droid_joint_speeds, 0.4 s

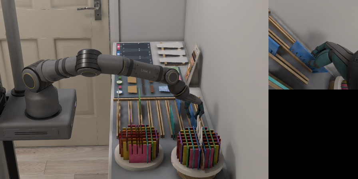R joints 36 61 52 73 -68 34 31, 665 -37 877, 0 0 -100, 100 0 0, 12, tips 13 27 104, 18 52 106, 3 51 105. Torso joints 529. Base. Camera 390 -1490 1811, 2 87 -49, 100 -3 0

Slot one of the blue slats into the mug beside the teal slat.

[0.00, 0.00, 0.00, 0.00, 0.00, 0.00, 0.00, 1.00, 0.003, 0.035, -0.008, -0.002, -0.030, -0.007, 0.002, -0.027, -0.006, 0.000, 0.000, 0.000, 0.000]
